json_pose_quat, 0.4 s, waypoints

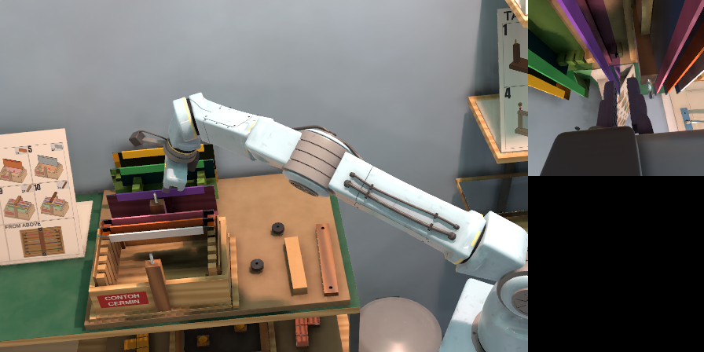R 830 -29 189, 39 16 -91, -51 86 -6, 13. Base. Camera 40 873 1218, 39 -64 -66, -88 -46 -7
{"arm": {"position": [0.830, -0.029, 0.189], "rotation": [0.212, -0.264, 0.941, 0.026], "gripper": 0.013}, "base": [0.000, 0.000, 0.000]}

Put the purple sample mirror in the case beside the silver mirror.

{"arm": {"position": [0.840, -0.037, 0.186], "rotation": [0.211, -0.264, 0.941, 0.026]}}
